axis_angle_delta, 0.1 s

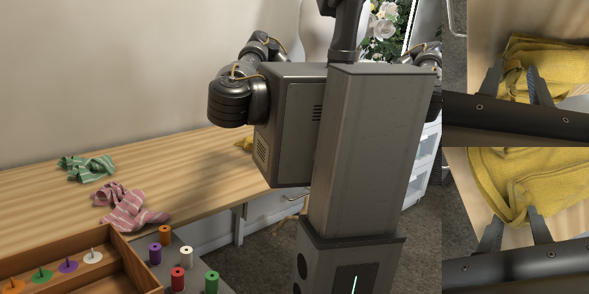R 483 -190 842, 24 35 -91, 82 42 38, 36. L 423 -81 842, 42 -2 -91, 79 49 36, 36. Base. Camera -769 444 1392, 90 -18 -39, -18 -98 4

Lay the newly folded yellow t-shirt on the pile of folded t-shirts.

right position: 0.2 0.0 1.8; rotation: -0.24 0.97 0.00 1.1
left position: 0.1 0.1 1.8; rotation: -0.50 0.87 0.01 1.3
